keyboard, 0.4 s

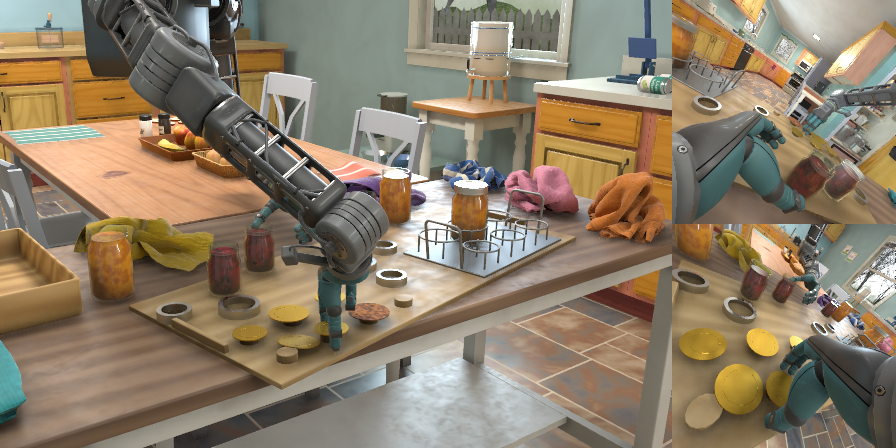R -2 472 988, 0 100 3, -9 -3 100, 68, tips 15 6 124, 24 88 126, 6 88 125, -10 40 66. L -109 424 1338, -39 37 -85, -91 1 42, 79, tips 15 0 124, 21 -94 125, 4 -94 125, -12 -95 121. Base. Camera 496, 0 30 95, 100 -1 0

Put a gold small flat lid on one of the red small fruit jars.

R> r5 x4 thumb 0 4 0 index 0 -2 0 middle 0 -2 0
